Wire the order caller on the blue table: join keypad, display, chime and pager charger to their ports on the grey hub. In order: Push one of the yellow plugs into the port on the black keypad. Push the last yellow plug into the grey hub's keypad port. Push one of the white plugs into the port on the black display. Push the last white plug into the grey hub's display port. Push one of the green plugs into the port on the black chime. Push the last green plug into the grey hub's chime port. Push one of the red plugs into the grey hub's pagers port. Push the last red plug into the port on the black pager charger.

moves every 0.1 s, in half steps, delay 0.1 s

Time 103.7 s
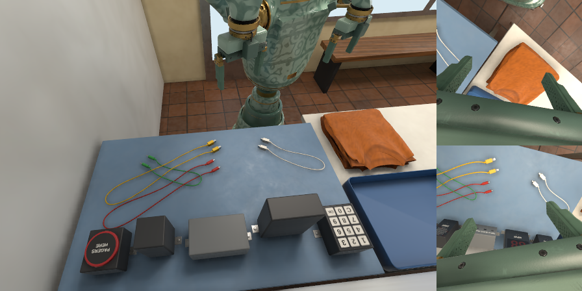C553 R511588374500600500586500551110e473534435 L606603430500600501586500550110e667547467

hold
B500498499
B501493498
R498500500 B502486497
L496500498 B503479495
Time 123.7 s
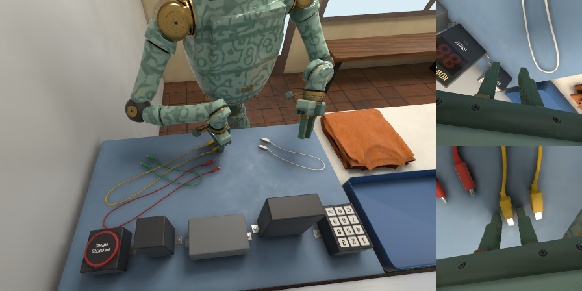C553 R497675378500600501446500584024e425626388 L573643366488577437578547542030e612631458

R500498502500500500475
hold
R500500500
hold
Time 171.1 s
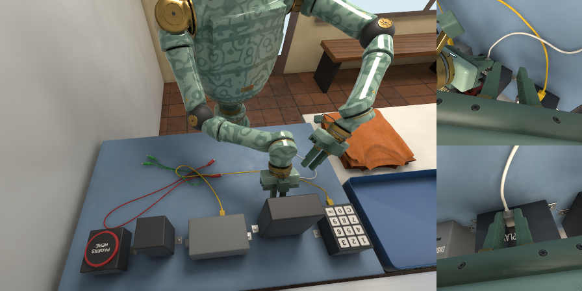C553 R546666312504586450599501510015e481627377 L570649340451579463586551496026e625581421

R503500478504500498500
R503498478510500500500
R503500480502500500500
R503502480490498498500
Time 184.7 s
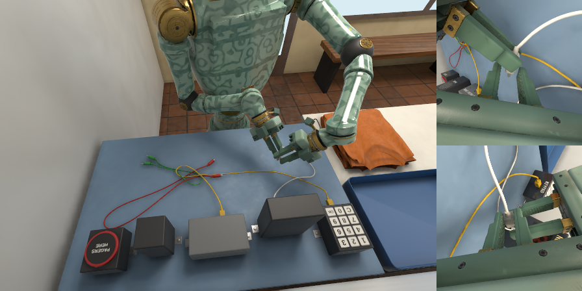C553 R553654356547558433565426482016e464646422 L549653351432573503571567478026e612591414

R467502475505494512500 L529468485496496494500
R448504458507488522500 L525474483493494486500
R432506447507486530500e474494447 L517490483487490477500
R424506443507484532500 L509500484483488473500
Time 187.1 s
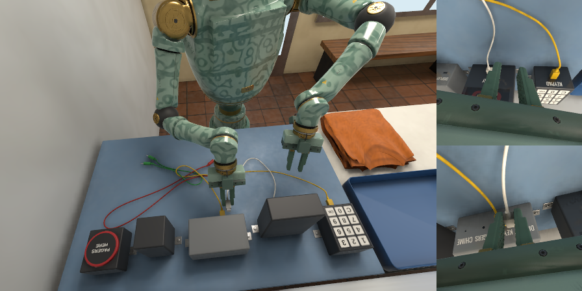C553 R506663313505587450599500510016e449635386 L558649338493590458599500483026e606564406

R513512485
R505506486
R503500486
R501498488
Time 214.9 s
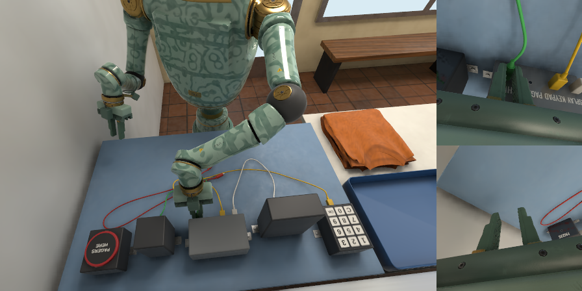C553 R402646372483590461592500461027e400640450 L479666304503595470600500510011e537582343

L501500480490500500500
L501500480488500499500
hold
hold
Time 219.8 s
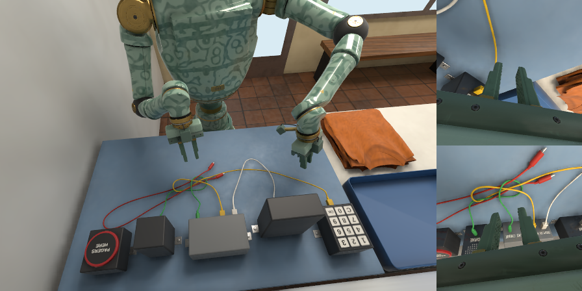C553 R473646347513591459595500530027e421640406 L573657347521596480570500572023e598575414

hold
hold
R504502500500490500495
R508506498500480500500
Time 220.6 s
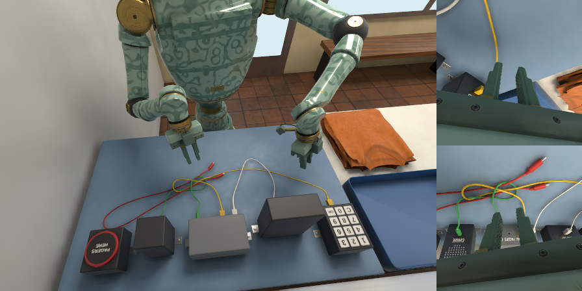C553 R476649346521591464586500551022e417638404 L573657347521596480570500572023e598575413

R514510499502464500500
R514510499500464500500
R514508499500466502500
R514506499502466502500
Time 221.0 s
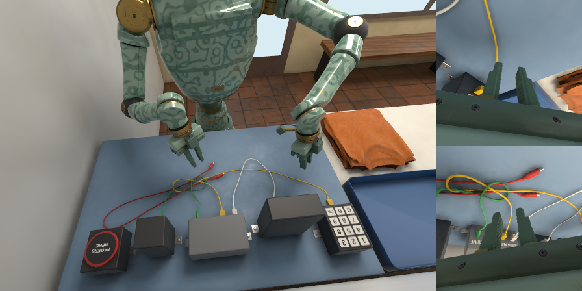C553 R479651346529592472569500572022e414636401 L573657347521596480570500572023e598575413

R514506499502464500500
R514506499500464500500
R514506499500466502500
R514506499502466502500e513494487
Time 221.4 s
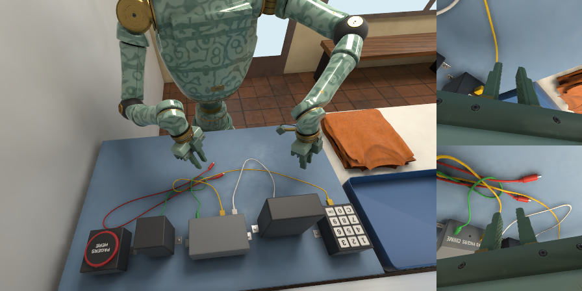C553 R483653346534592482547500588022e413634398 L573657347521596480570500572023e598575413

R514506499502464502500
R514508499500466502500
R514506497500466500500
R514506499500464500500
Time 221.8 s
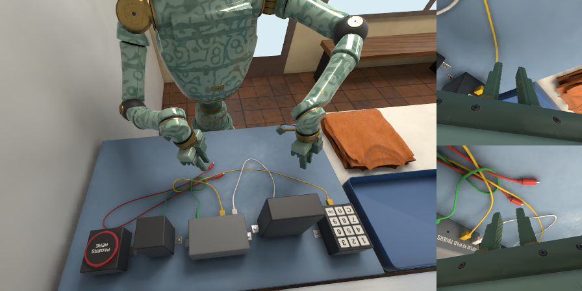C553 R486655345536593492522500598022e416632394 L573657347521596480570500572023e598575413

R516508499500464502500
R516510499500466502500
R514512499500466502500e523496487
R514516499500466502500e524498489
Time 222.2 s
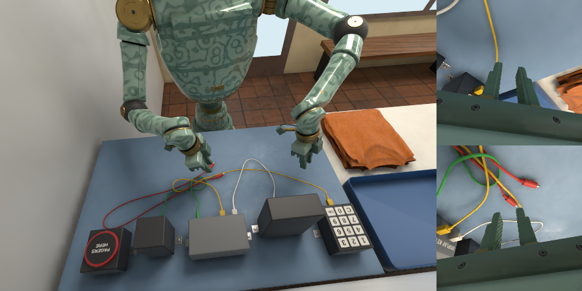C553 R489657344535594502494500600022e419630390 L573657347521596480570500572023e598575413

R514518499498466502500e524496489
R514518499498464502500e524494489
R514518499498464502500
R514520499500466502500
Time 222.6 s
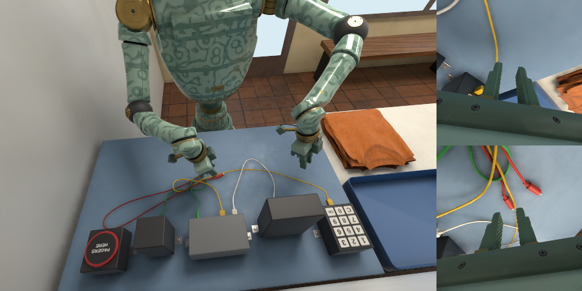C553 R493662344531594512464500593022e426629387 L573657347521596480570500572023e598575413

R512516499500472502500
R508512500498478500500
R504506500498488500500
hold
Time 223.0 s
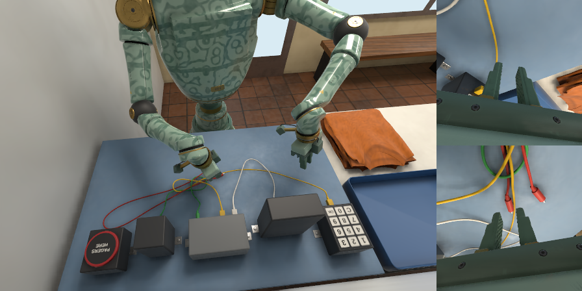C553 R495664344528595517449500586022e429628385 L573657347521596480570500572023e598575413

hold
hold
R518504503
R540508504
R558512503
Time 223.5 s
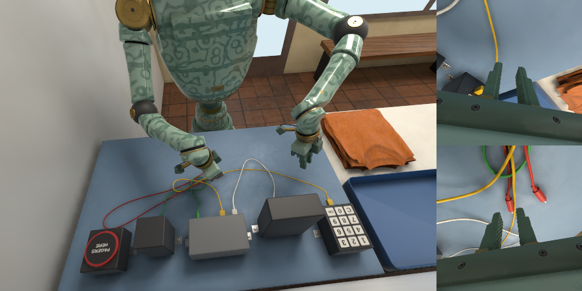C553 R498665344528595517449500586022e433627385 L573657347521596480570500572023e598575413

R564516503
R550520504500502500500
R532524503
R516526501
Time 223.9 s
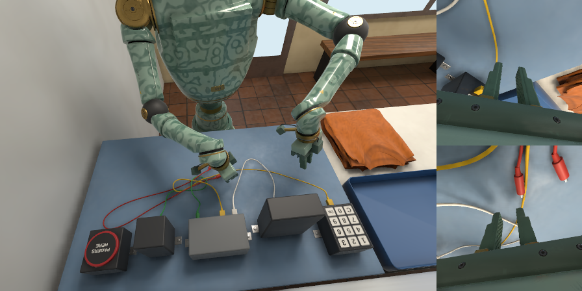C553 R509669344528595517449499586022e441626385 L573657347521596480570500572023e598575413

R504526500
R498518506
R493508512
R487500519
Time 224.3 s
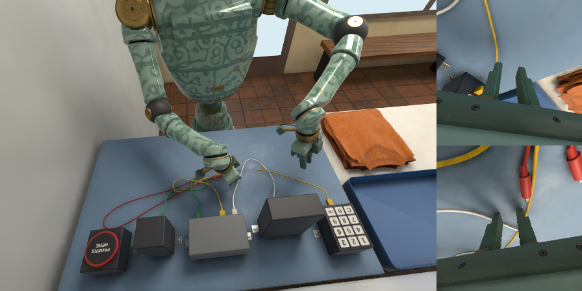C553 R511674345528595517449500586023e442627386 L573657347521596480570500572023e598575413

R485500525e481520521
R483500527e481520523
R483500529
R485500525
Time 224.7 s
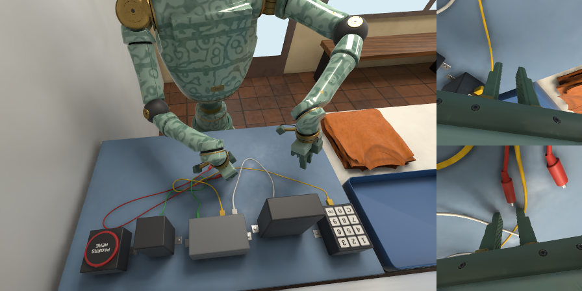C553 R508674350528595516449500586022e439631390 L573657347521596480570500572023e598575413

R489500520
R496500506
R504498492
R507500486
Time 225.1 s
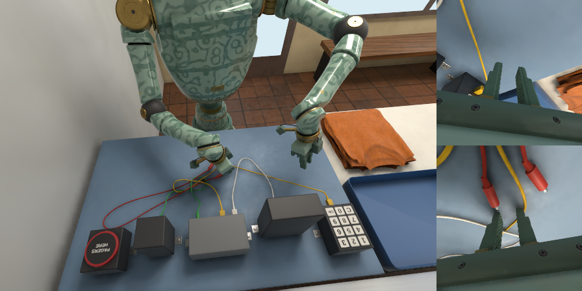C553 R506674353528595516450500586022e436633392 L573657347521596480570500572023e598575413

R505500486
R495500488
R485500487
R479500487
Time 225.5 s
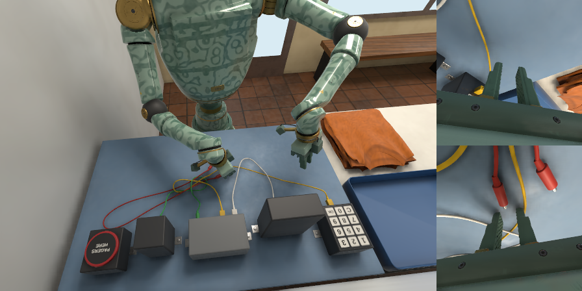C553 R506674351528595517449500586022e437631390 L573657347521596480570500572023e598575413

R479500487
R479500487
R477500487
R476500489
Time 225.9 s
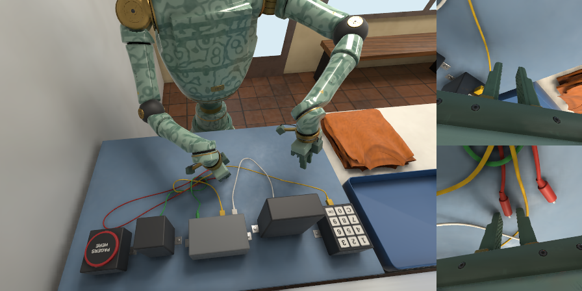C553 R502674348528594517449500586022e434631389 L573657347521596480570500572023e598575413

R480500489
R486500491
R490502494
R494502498
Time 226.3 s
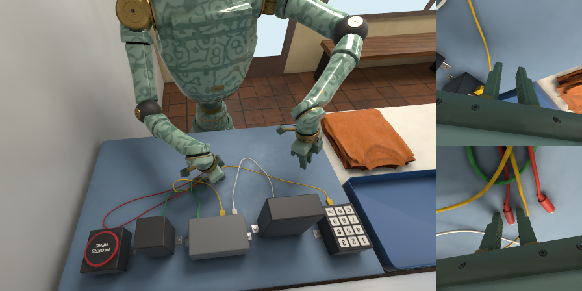C553 R498674345528594517449500586022e432630389 L573657347521596480570500572023e598575413

hold
hold
R496500500
R494500500
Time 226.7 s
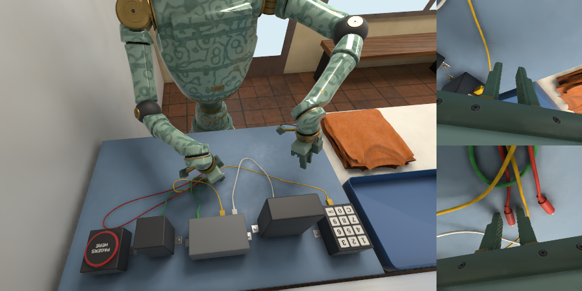C553 R497674345528594517449500586023e432630388 L573657347521596480570500572023e598575413

R496500500
hold
R500500500498502502477
hold
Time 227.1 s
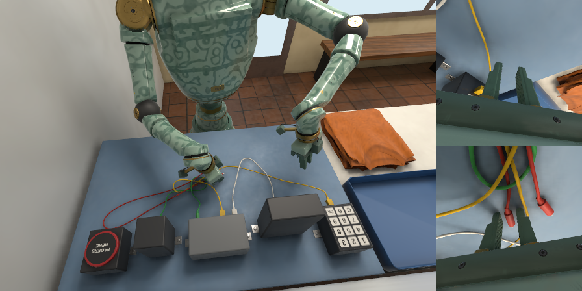C553 R497674345528595516450500586022e431630388 L573657347521596480570500572023e598575413

R500500500500500500500
hold
R500496502
R500482502500508500500
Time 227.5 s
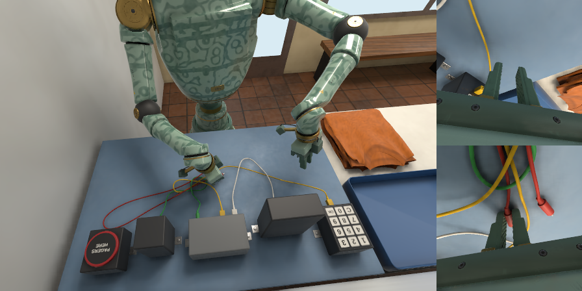C553 R497674345528595516450500586011e431630388 L573657347521596480570500572023e598575413

R500466500500518498500
R496458494502526498500
R493456488502532498500e490498500
R491460484500536498500
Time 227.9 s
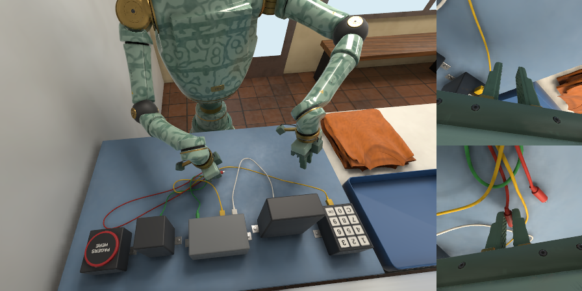C553 R496667344531594512464500593011e429630388 L573657347521596480570500572023e598575413

R491466482500538498500
R489468479502536498500
R489470478502536498500
R489474478500536498500
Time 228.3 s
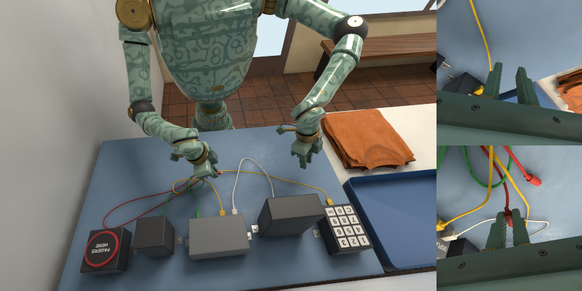C553 R493659339535594502495500600011e426629388 L573657347521596480570500572023e598575413

R489478479498536498500
R489488479500536498500e498506508
R489496479500536498500
R489500479498536498500
